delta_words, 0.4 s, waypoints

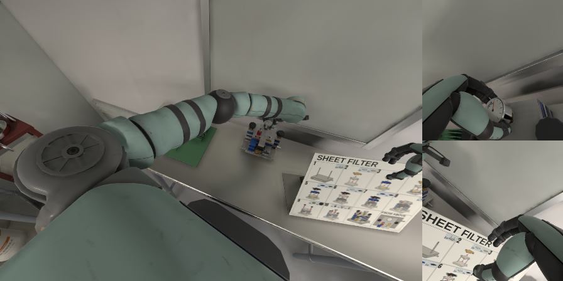R 467 339 161, 0 100 0, 53 0 85, 43, tips 12 12 104, 18 67 105, 3 67 106. L 281 511 478, 0 100 0, 18 0 -98, 40, tips 12 -14 105, 18 -66 105, 4 -66 106. Base. Head 33 54. Camera 675, 0 81 59, 100 0 0

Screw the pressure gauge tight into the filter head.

R left 1 away 1 tipaway 0 open 1t500500500m500501500 L left 2 cw 4 close 17t501490498i500506499m500504498 B500500500 E500500
